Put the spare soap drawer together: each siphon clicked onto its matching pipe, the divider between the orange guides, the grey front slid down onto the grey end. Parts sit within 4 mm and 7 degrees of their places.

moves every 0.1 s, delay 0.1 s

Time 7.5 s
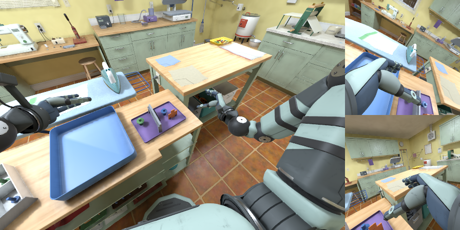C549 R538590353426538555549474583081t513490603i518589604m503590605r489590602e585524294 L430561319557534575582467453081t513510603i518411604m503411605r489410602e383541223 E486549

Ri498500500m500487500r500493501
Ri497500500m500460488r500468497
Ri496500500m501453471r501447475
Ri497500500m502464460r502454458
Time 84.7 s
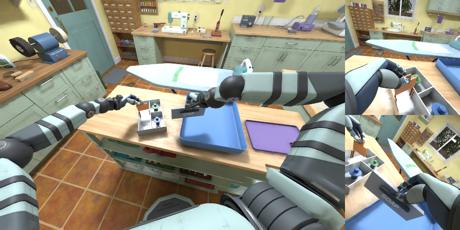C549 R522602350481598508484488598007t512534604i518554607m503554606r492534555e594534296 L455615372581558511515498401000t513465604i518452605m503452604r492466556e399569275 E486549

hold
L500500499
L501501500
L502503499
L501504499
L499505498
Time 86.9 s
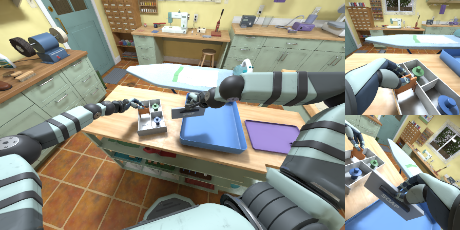C549 R522602350481598508484488598007t512534604i518554607m503554606r492534555e594534296 L456624372574566509515497401000t513465604i518452605m503452604r492466556e402570278 E486549

L500504499
L500504499
L500504499
L500505499
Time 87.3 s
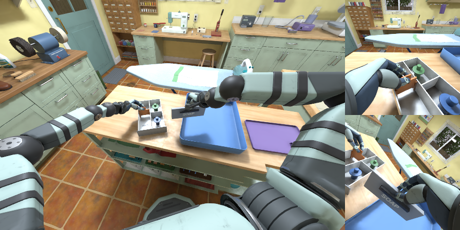C549 R522602350481598508484488598007t512534604i518554607m503554606r492534555e594534296 L456626372574566509515497401000t513465604i518452605m503452604r492466556e402571278 E486549

L500505498
L500505498
L500504499
L500504499
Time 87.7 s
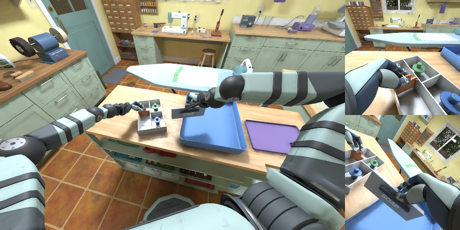C549 R522602350481598508484488598007t512534604i518554607m503554606r492534555e594534296 L456629372574566509515497401000t513465604i518452605m503452604r492466556e403573279 E486549

hold
hold
Lt499499499i500505498
L499500499i500502499m500501499
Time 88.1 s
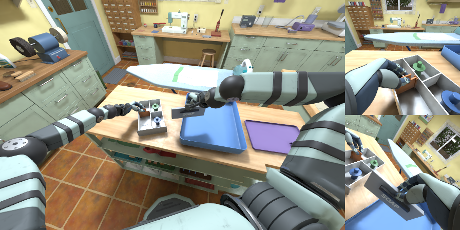C549 R522602350481598509484488598007t512534604i518554607m503554606r492534555e594534296 L456630372574566509515497401000t513465604i518452605m503452603r492466556e403574279 E486549

L499499499t500499500i500499500m500499500
L500498499t500499500
L499494499t500499500i500498500m500498500
R498499498 L498490498t500501500
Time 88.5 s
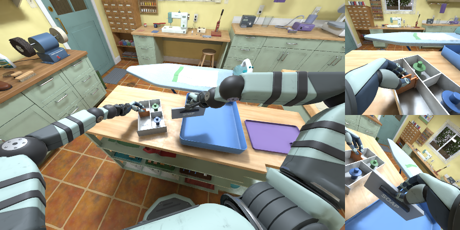C549 R522602350481598508484488598007t512534604i518554607m503554606r492534555e594534296 L456630372574566509515497401002t513467605i519452605m503452603r492466556e403573279 E486549

R489499495500500501500 L496482498t500502499i500497500m500498500
R478500491 L492476497t500507500i500494501m500494501
R468500488501499502500 L483474493501498499500t500512500i500490501m501489502
R461500487501499503500 L473474487501495498500t500514500i501488500m501486501e479492479
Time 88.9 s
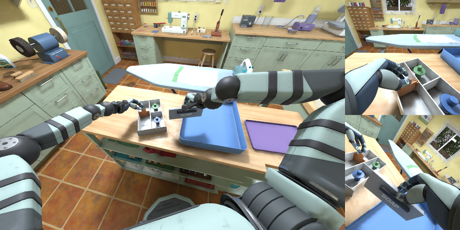C549 R518602349480598508485488598007t512534604i518554607m503554606r492534555e590532297 L454623372574566509515497401007t513469604i519448605m503449604r492466556e401569277 E486549

R455500485501499503500 L464476481501492497500t500513500i501490500m502488501
R451501483501499503500 L459479478502491496500m501493500
R450500482501498504500 L456480477502491496500i501498500m501498500
R451501483500498504500e454496509 L457481477502491497500i500501500m500501500
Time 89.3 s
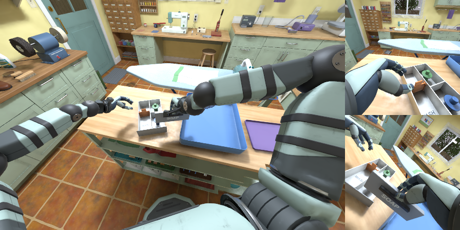C549 R500603343476597509484486598007t512534604i518554607m503554606r492534555e573526301 L441613365575563519525499403036t513483605i519436605m505434605r492466556e391566265 E486549

R457501485500499504500e457499507 L464483480502491497500i500501500m500502500
R464503487501499503500e462501504 L470485483502492497500m500502500
R477510491 L476488487501494498500
R490516496500500501500 L484491490500496499500
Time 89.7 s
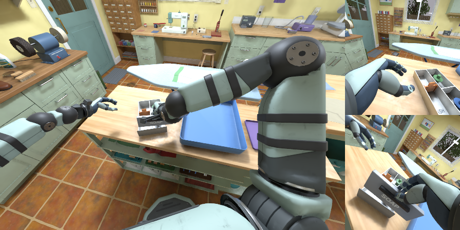C549 R481604337471595509482485597007t512534604i518554607m503554606r492534555e555525304 L424606357575558531538500407037t513485605i520436605m505436605r492466556e383565251 E486549

R499515499 L492495494
R502511499
R502507499
R501505499
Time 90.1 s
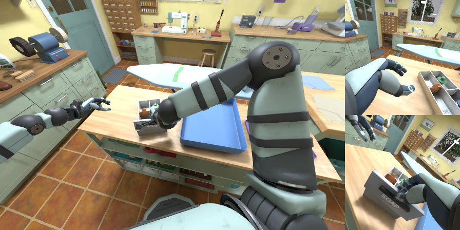C549 R478610336470595509482485597007t512534604i518554607m503554606r492534555e550527306 L419604355575558533541500409036t513485605i520436605m505436605r492466556e381565247 E486549

R501502499 L501499499
hold
hold
hold
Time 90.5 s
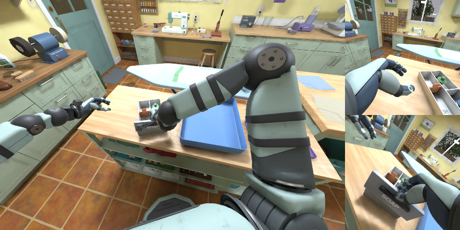C549 R478611336470595509482485597007t512534604i518554607m503554606r492534555e549528307 L419604355575558533541500409036t513485605i520436605m505436605r492466556e381565247 E486549

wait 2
R502499499 L502499500
L503499500
R502499500
hold
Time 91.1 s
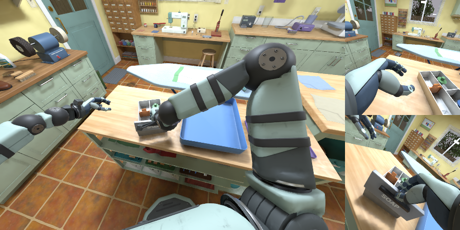C549 R478611336470595509482485597007t512534604i518554607m503554606r492534555e549528307 L420604355575558533541500409036t513485605i520436605m505436605r492466556e381565247 E486549

hold
hold
R503501500
R505502501499500501500
R504503501
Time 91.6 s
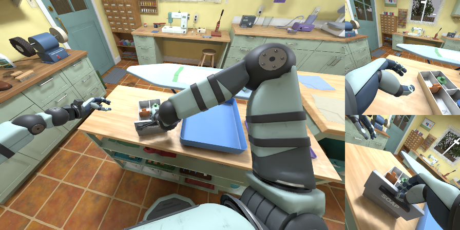C549 R478612336470595509482485597007t512534604i518554607m503554606r492534555e550528307 L420604355575558533541500409036t513485605i520436605m505436605r492466556e381565247 E486549

R502504500
R501505500
R501505500
R501503501
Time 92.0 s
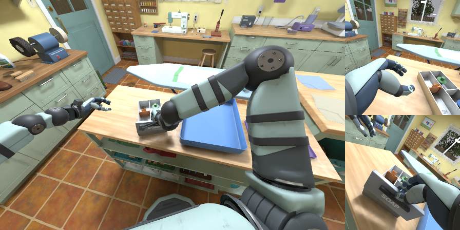C549 R479613337469595508482486597007t512534604i518554607m503554606r492534555e550530308 L420604355575558533541500409036t513485605i520436605m505436605r492466556e381565247 E486549

R500501502
R499500502
R497499500
R496499499
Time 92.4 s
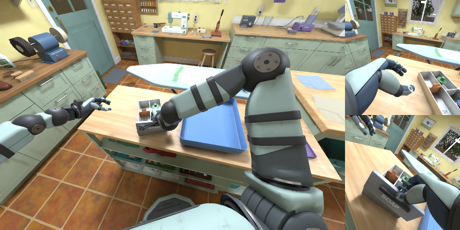C549 R478615338470595508482486597007t512534604i518554607m503554606r492534555e550531309 L420604355575558533541500409036t513485605i520436605m505436605r492466556e381565247 E486549

R495499498501500500500
R496500498501499499500
R497501498501500497500
R498503498501500497500
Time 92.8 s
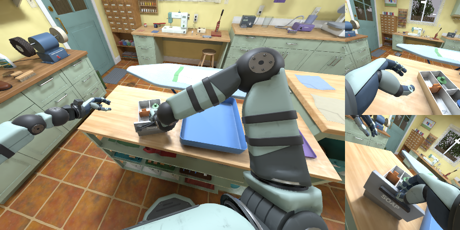C549 R476615337470595509482485597007t512534604i518554607m503554606r492534555e547531308 L420604355575558533541500409036t513485605i520436605m505436605r492466556e381565247 E486549

R498503498501500497500
R499504498501500496500
R499504498501500496500
R499504498500500497500
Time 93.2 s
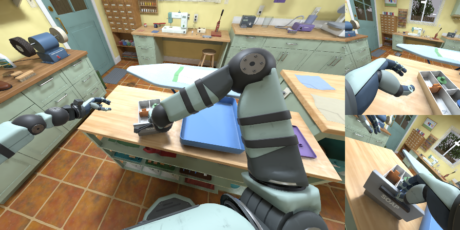C549 R475617337476596510481485597007t512534604i518554607m503554606r492534555e542531308 L420604355575558533541500409036t513485605i520436605m505436605r492466556e381565247 E486549

R500504498500500498500
R501504499
R501504499
R501504499
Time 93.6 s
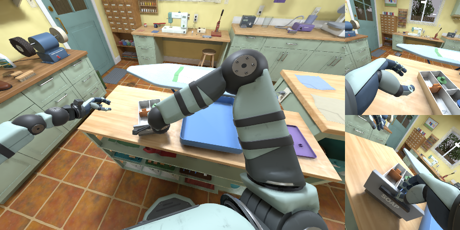C549 R475619337479597510481486597007t512534604i518554607m503554606r492534555e540531307 L420604355575558533541500409036t513485605i520436605m505436605r492466556e382565247 E486549

R501504499
R501504499
R502504499
R502505499
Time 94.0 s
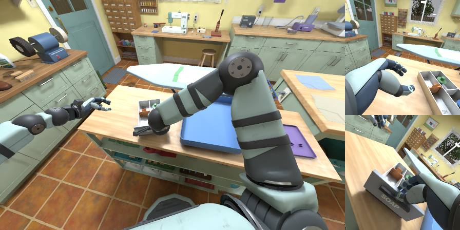C549 R474621337479597510481486597007t512534604i518554607m503554606r492534555e539533308 L420604355575558533541500409036t513485605i520436605m505436605r492466556e381565247 E486549

R501505499
R501504499
R501504499
R501504499
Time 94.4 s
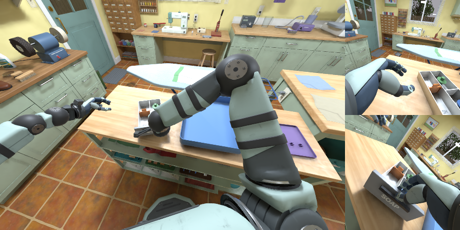C549 R475623337479597510481486597007t512534604i518554607m503554606r492534555e538534309 L420604355575558533541500409036t513485605i520436605m505436605r492466556e382565247 E486549

R501504499
R501504499
R501505499
R501505499
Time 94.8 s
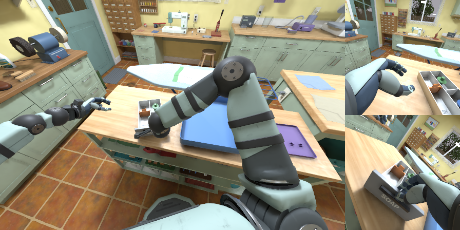C549 R475625336479597510481486597007t512534604i518554607m503554606r492534555e537535309 L420604355575558533541500409036t513485605i520436605m505436605r492466556e381565247 E486549

R501504500
R502502500
hold
R502500499
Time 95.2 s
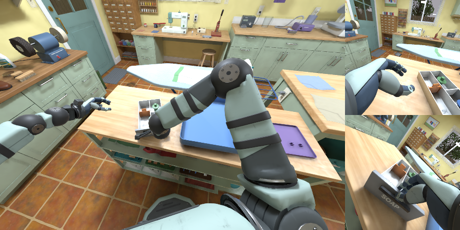C549 R474628337478597510481486597007t512534604i518554607m503554606r492534555e536537310 L420604355575558533541500409036t513485605i520436605m505436605r492466556e382565247 E486549

Re501504503
hold
hold
Rt498503499 L501499499
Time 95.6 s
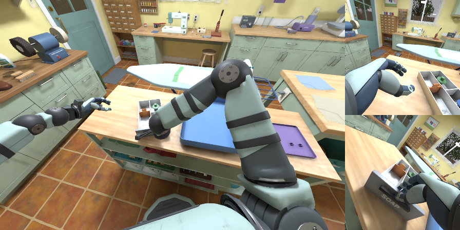C549 R475628337479597510481486597007t512534604i518554607m503554606r492534555e537537311 L420604355575558533541500409036t513485605i520436605m505436605r492466556e382565247 E486549

R501499499t499501499i500497499m500497499
Rt500501500i500501500m500501500
R501498499t500501499
R501497499i500502500m500502500
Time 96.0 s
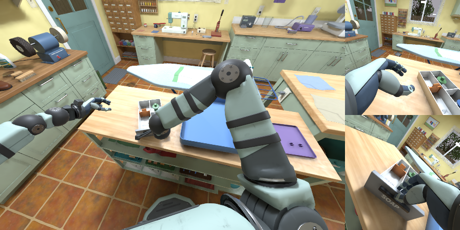C549 R475628337479597510481486597009t512532605i518554606m502554606r492534555e537537311 L420604355575558533541500409036t513485605i520436605m505436605r492466556e382565247 E486549

R501494499t500500499i500501500m500501500
R502490499t500499500i500502500m500502500
R502484499t500494500i499504500m500505500
R504478499t500488500i500506499m501507499
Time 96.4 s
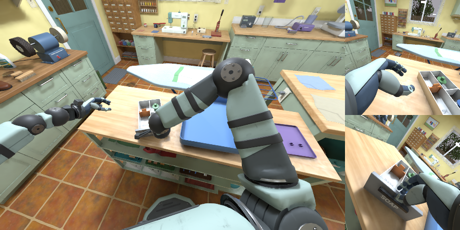C549 R475626336479597510481486597012t512532604i518556607m502556606r492534555e537536310 L420604355575558533541500409036t513485605i520436605m505436605r492466556e382565247 E486549

R511474500499500503500t500486500i501507499m502509499
R519474503498501506500t500488500i502506499m502508499
R530479508496502511500i502503499m502505500
R539484511494502514500i501500500m501501500
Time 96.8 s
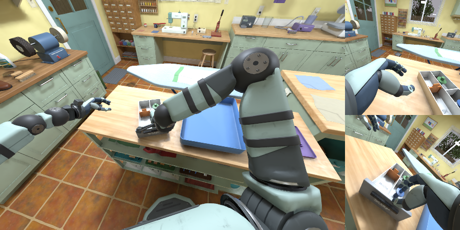C549 R478617337476597509481486597030t512520604i518563606m504564605r492534555e547530308 L420604355575558533541500409036t513485605i520436605m505436605r492466556e382565247 E486549

R543487512494502516500m501498500e582521499
R543487512494502517500m500497500
R542488512494502517500m500497500
R540488511494502516500
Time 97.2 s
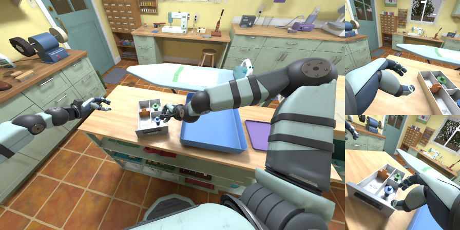C549 R494609342454589502488491599037t512515604i520564606m505566605r492534555e580537306 L420604355575558533541500409036t513485605i520436605m505436605r492466556e381565247 E486549

R536490510494502514500
R531491508495502512500
R524493507496502509500
R517495505498501507500
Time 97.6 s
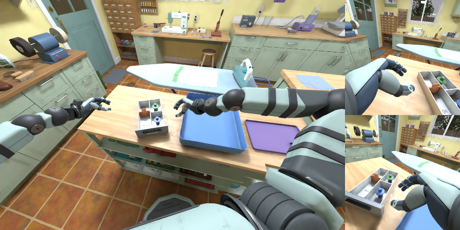C549 R508604347436577496492498600036t512515604i520564606m505564605r492534555e603549297 L420604355575558533541500409036t513485605i520436605m505436605r492466556e381565247 E486549

R509497502
R504499500499500501500
R500499499
hold
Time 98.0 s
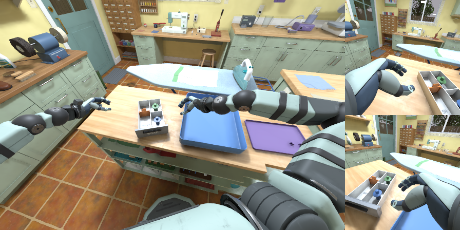C549 R513603348431572495492500600036t512515604i520564606m505564605r492534555e608553293 L420604355575558533541500409036t513485605i520436605m505436605r492466556e381565247 E486549

hold
hold
hold
hold
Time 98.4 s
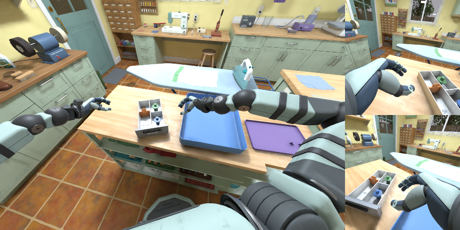C549 R513603348431572495493500600036t512515604i520564606m505564605r492534555e608553293 L420604355575558533541500409036t513485605i520436605m505436605r492466556e381565247 E486549

hold
R500500499
hold
hold
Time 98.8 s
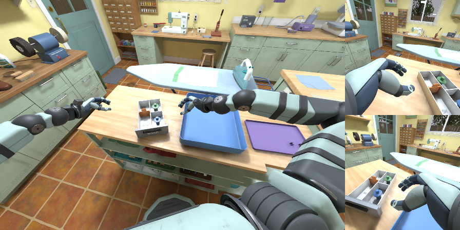C549 R513603348431572495493500600036t512515604i520564606m505564605r492534555e608553293 L420604355575558533541500409036t513485605i520436605m505436605r492466556e381565247 E486549

R500499499
done
